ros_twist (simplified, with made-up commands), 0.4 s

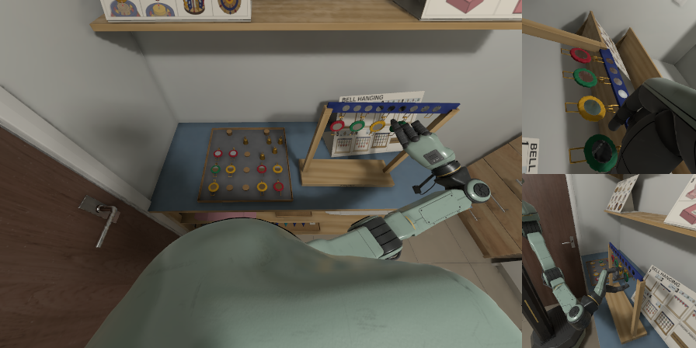R 374 -639 1119, 96 -28 -9, 28 76 58, 46, tips 20 12 149, 19 100 150, 8 53 89, -14 49 79. Base. Camera 97 -23 1549, 51 -18 -84, -33 -94 0

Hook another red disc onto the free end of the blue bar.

twist: {linear: {x: -0.053, y: 0.058, z: -0.046}, angular: {x: 0.22, y: 0.19, z: -0.20}}
gripper: {position: 0.045}
thumb: {thumb_x: 0.000, thumb_y: 0.000, thumb_z: 0.000}
index: {index_x: 0.000, index_y: 0.000, index_z: 0.000}
middle: {middle_x: 0.000, middle_y: 0.000, middle_z: 0.000}
ring: {ring_x: 0.000, ring_y: 0.000, ring_z: 0.000}
cmd_vel: {linear: {x: 0.000, y: 0.000}, angular: {z: 0.000}}
